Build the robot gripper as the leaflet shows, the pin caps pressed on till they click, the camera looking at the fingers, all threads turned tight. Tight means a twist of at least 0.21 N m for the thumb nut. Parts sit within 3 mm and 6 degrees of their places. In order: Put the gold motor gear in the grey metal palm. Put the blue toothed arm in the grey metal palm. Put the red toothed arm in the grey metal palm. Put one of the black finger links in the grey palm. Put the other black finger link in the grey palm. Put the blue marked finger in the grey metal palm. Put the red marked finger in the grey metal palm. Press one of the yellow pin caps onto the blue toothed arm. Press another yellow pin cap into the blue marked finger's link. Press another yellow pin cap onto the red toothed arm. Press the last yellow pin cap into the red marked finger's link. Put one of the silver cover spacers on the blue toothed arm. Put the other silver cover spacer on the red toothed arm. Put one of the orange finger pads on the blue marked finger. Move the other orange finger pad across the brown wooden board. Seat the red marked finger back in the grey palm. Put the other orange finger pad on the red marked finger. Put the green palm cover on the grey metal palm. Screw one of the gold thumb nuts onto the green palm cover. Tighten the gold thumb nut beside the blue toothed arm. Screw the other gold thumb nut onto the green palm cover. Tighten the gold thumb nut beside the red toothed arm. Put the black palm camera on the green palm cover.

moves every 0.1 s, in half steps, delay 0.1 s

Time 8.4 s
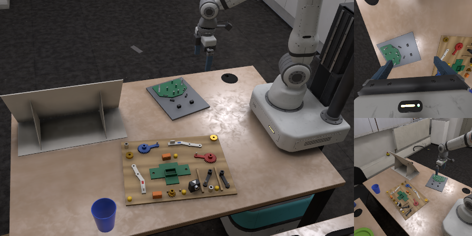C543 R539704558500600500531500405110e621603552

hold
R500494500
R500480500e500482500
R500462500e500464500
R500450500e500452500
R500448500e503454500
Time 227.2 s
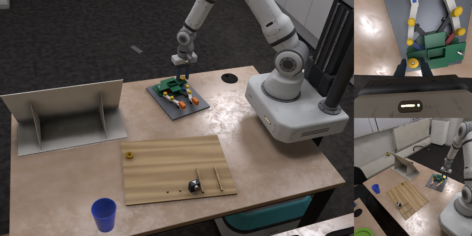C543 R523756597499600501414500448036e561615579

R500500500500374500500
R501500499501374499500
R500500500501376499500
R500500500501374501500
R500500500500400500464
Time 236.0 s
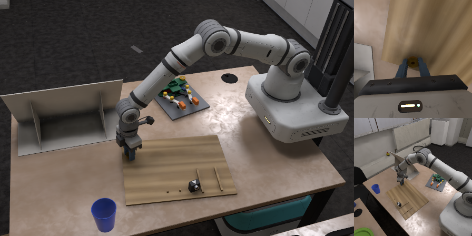C543 R471765481500600500558500418028e538649511

R516418523500478500500
R530426548500464500500
R546448572500454500500
R557476594500446500500
R561490609500442500500
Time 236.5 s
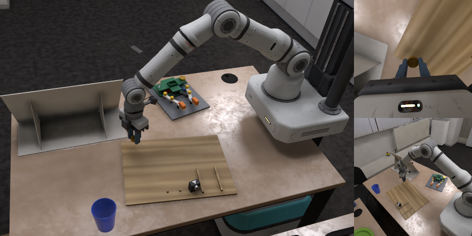C543 R477748490499600500575500433028e545633518

R559498616501438499500
R552500620501438499500
R546500623501438499500
R542500624500440500500
R534498625501440501500
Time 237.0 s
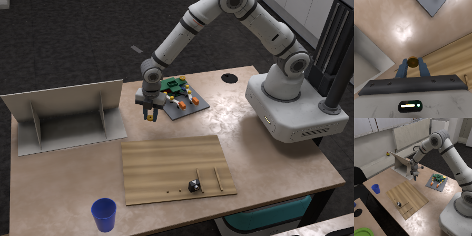C543 R490748519500600499598500480028e551620533

R527498626503438500500
R522500629503438500500
R517500630501438499500
R510500631500440500500
R503500629500440500500
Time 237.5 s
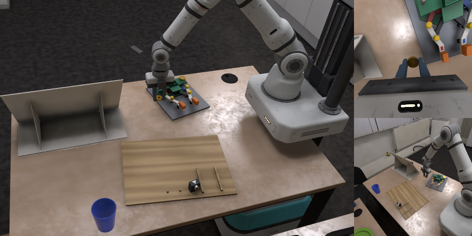C543 R497748551500600500595500532028e554615550

R496502622501446501500
R493506606503452500500
R495512578503466500500
R496516547501478499500
R497512521500490500500
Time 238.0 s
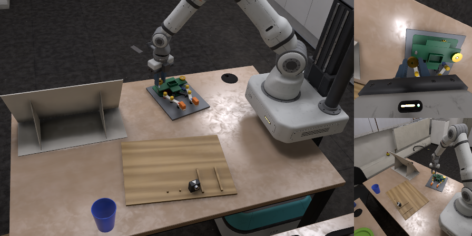C543 R497749579500600500572500569028e553618566

R498504507
hold
hold
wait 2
R501502499
R503506497501500501500
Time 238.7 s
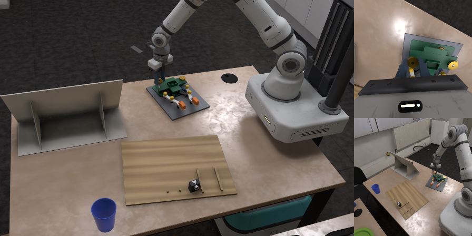C543 R496750581500600500569500572028e552619568

R503510497
R501510499
R501510501
R501510501
R500510500
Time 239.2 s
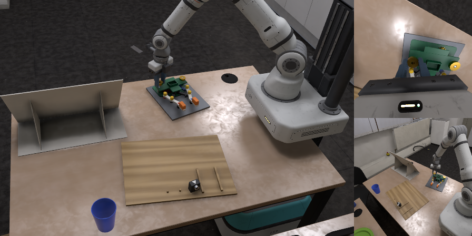C543 R497753581499600500569500572028e551620567

R500512500
R500510500
R500506500
hold
hold
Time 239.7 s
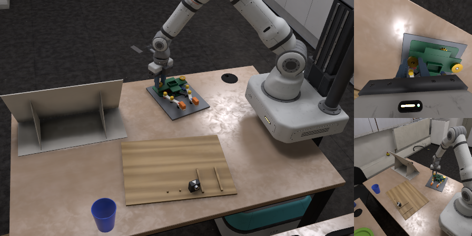C543 R497755581499600500569500572027e550622568

R500502500500548500500
R499502499500596500500
R499502499500622500500
R499502499500624500500
R499502501499624501500
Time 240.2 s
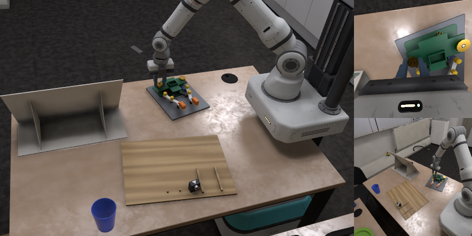C543 R496755581500600501598500518027e550622568

R499502501499624501500
R499502501500624500500
R499502501500624500500
R499502501499624501500
R500502500499626501500
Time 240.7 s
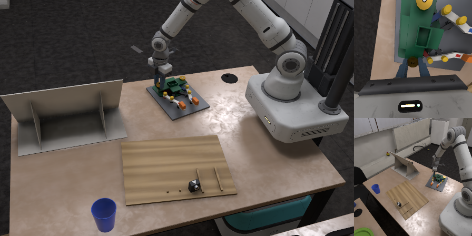C543 R496755581500600501563500423027e550622568

R501502501500626500500
R501502501500624500500
R501502501499624501500
R501502501500624503500
R501502501501624501500
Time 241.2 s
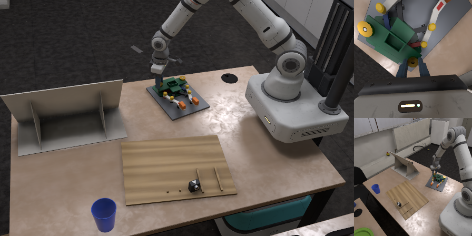C543 R496755582500600500462500408027e550622568

R503502500500624500500
R503502500499624501500
R501502499499624501500
R501502499499622501500
R501502499499622501500
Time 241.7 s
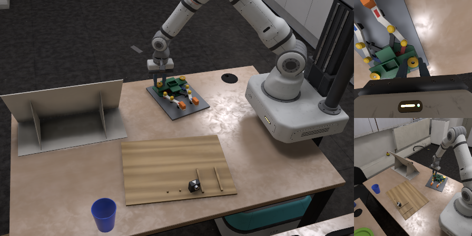C543 R496755582500600501401500490027e550622568

R501502499499624501500
R501502499499624501500
R501502499500624503500
R500502497500624503500
R500502497499624501500
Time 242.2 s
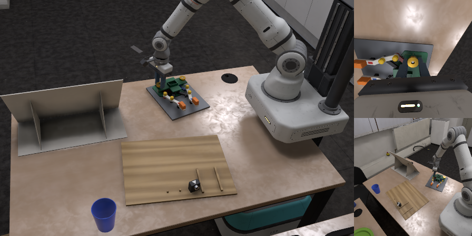C543 R497755582500600501443500582027e550622568

R500502497500614500500
R499502499501576501500
hold
R500502500
hold
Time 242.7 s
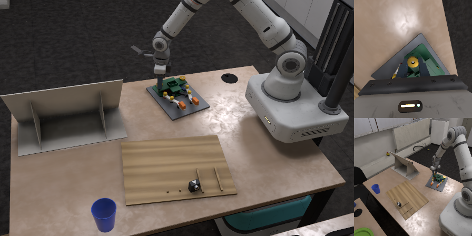C543 R497755582500600501506499600027e550622568

hold
R500502500500500500510
R500502500500500500509
hold
hold
R499498499501474501500
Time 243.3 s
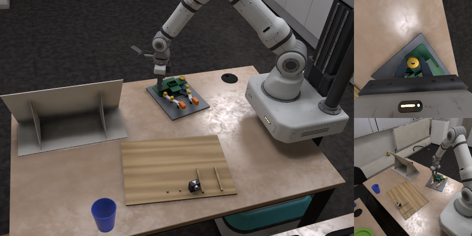C543 R497756582500600500506500600036e550622568

R497498500500428500500
R497498500500392500500
R499498501500380500500
R500498500500380500500
R500500500500378500500
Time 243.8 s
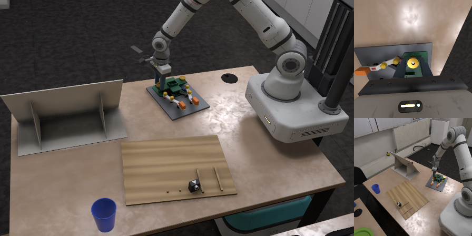C543 R496755581499600501438499578036e550622568

R500500500500378500500
R500500500500378500500
R500500500501378499500
R500500500501378499500
R500500500500378500500
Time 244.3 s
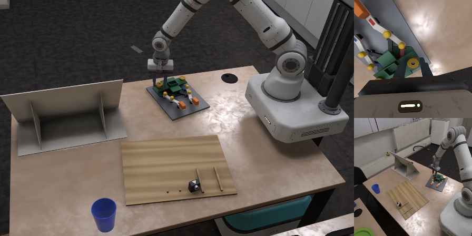C543 R496755581500600501401500484036e550622568

R500498500500378500500
R501500501500378500500
R500500500501378499500
R500500500501378499500
R500498500500378500500
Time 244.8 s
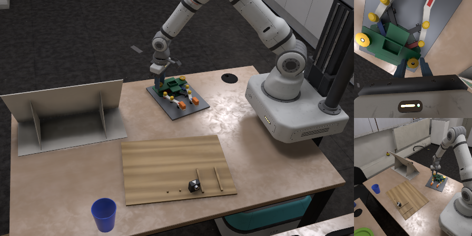C543 R496755582500600501465500406036e550622568

R500500500500380500500
R500500500500380500500
R500500500501378499500
R500500500501378499500
R500500500500378500500
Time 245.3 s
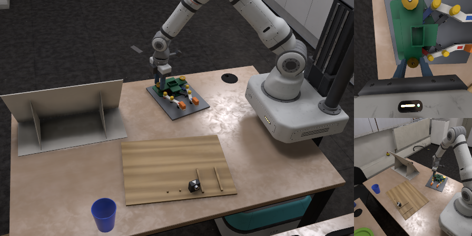C543 R496755582500600501564501424036e550622568

R500500500500378500500
R501498501500378500500
R500498500500378500500
R500500500500378500500
R500500500500378500500
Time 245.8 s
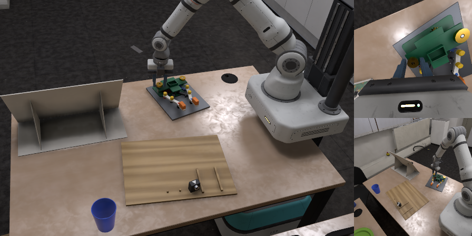C543 R496755582500600500598500519036e550622568

R500500500501404501464
R500500500501448501500
hold
hold
hold
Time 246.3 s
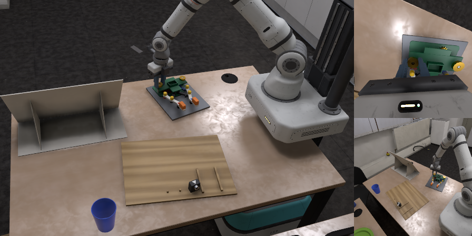C543 R496755582499600501574500567027e550622568

hold
R500500500500526500500
R500500500500570500500
R500500500500606500500
R500500500500620500500
R500500500499622501500
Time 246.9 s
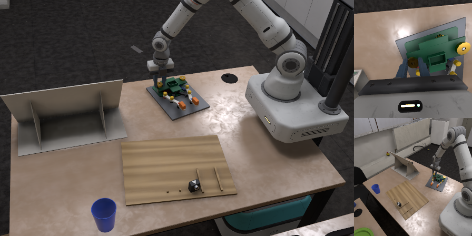C543 R496755582500600501598500522027e550622568

R500500500499622501500
R500500500499622501500
R500500500499622501500
R500500500499622501500
R500500500499622501500
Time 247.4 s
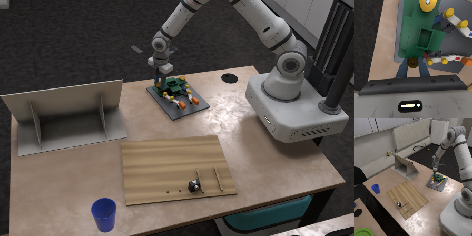C543 R496755582500600501567501426027e550622568

R500500500499622501500
R500500500499622501500
R500500500500622503500
R500500500500622503500
R500500500499622501500
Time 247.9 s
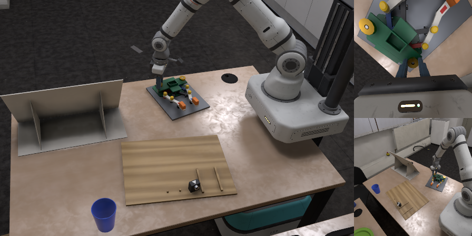C543 R496755582500600501468501405027e550622568

R500500500499622501500
R500500500499622501500
R500500500499622501500
R500500500500622503500
R500500500500622503500
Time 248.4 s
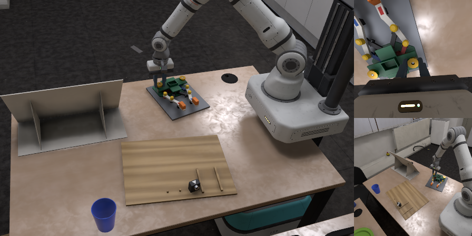C543 R496755582500600501402500481027e550622568

R500500500500622503500
R500500500500622503500
R500500500500622503500
R500500500500622503500
R500500500501622501500
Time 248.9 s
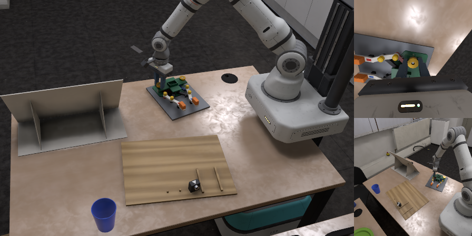C543 R496755582500600500435500576027e550622568

R500500500501622501500
R500500500501596501500
R500500500501552501500
hold
hold
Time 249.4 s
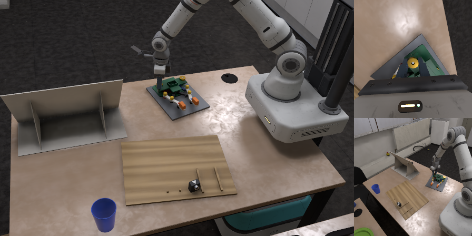C543 R496755582500600500505500600027e550622568

hold
R500500500500500500510
R500500500500500500509
hold
hold
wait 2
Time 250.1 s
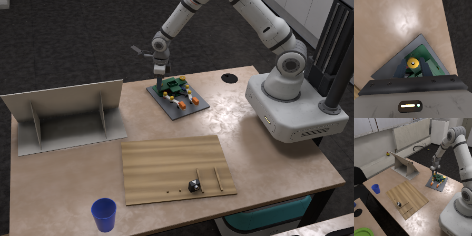C543 R496756582500600500505500600036e550622568

R500500500500474500500
R500500500500430500500
R500498500500394500500
R500498500500380500500
R500498500500378500500
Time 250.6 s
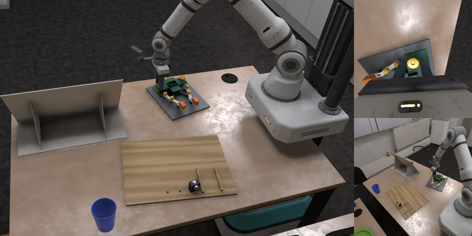C543 R496755582500600500456500590036e550622568

R500500500500378500500
R500500500500378500500
R500500500500378500500
R500500500500378500500
R500500500501378499500
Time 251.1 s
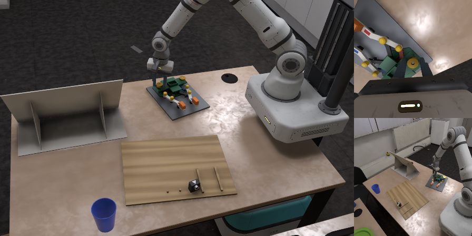C543 R496755581500600500400500505036e550622568

R500500500501378499500
R501500499500378500500
R501500501500380500500
R501498501500380500500
R500498500500378500500
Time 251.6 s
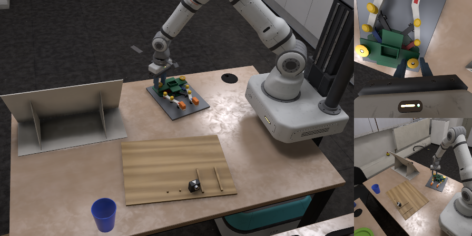C543 R496755582500600501446500416036e550622568

R500500500500378500500
R500500500501378499500
R500500500501378499500
R500500500500378500500
R500500500500378500500
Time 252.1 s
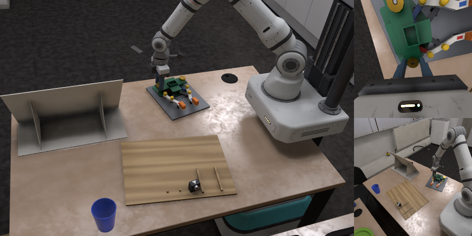C543 R496755581500600501547501412036e550622568

R500500500500378500500
R501500499500378500500
R500500500500378500500
R500498500501378501500
R500498500501378501500
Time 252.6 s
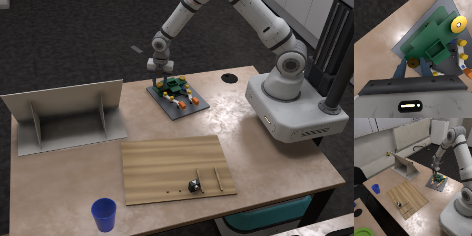C543 R496756582500600500600500498036e550622568

R500500500501378499500
R500500500501404499464
R500500500500448500500
hold
hold
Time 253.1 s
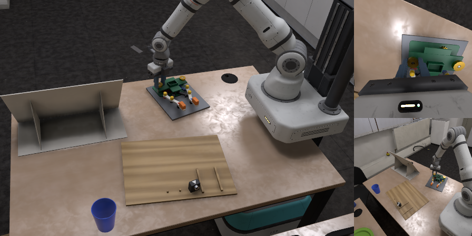C543 R496756581500600501574500567027e550622568

hold
hold
R500500500500526500500
R500500500500572500500
R500500500500606500500
R500500500499620501500
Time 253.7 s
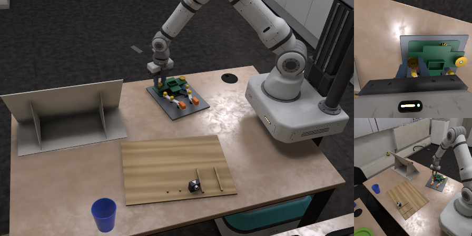C543 R496756581500600501586500550027e550622568

R500500500499622501500
R500500500499622501500
R500500500500622500500
R500500500501622501500
R500500500500622503500
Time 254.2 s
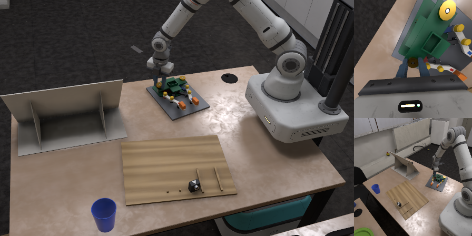C543 R496756581500600500587500450027e550622568

R501500501500622503500
R501500501501622501500
R500500500500622500500
R501500499500622500500
R501500499500622500500
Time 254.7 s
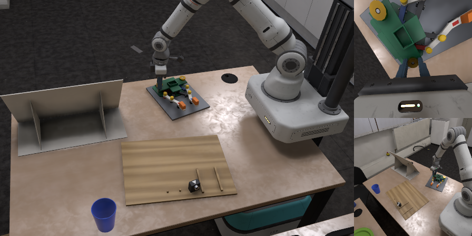C543 R496756582500600500499500400027e550622568

R501500499500622500500
R501500499499622501500
R501500499499622501500
R501500499499622501500
R501500499499622501500
